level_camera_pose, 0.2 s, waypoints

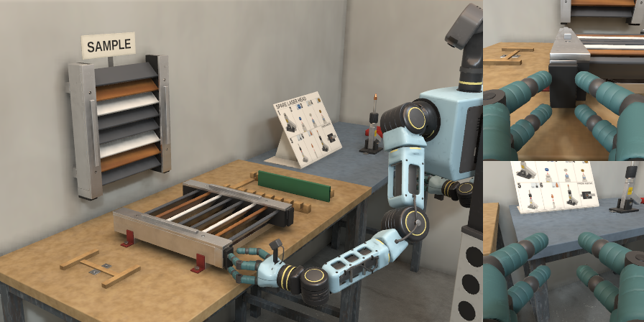R 666 647 1933, -53 0 85, 85 0 53, 26, tips 18 -21 131, 19 21 131, -19 21 131, -19 -21 131. L -4 647 1247, -83 0 56, 56 -1 83, 21, tips 19 18 131, 19 -19 131, -19 -19 131, -19 20 131. Base. Camera 694, 0 29 96, 100 -1 0
R667662733447500585585500553026t500500500i500500500m500500500r500500500 L499662562417500556556499583021t500500500i500500500m500500500r500500500 B500500500

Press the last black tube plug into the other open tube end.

Rt500499500m500501500 L499662562417500556556499583011t500495500i500506500m500504500r500496500
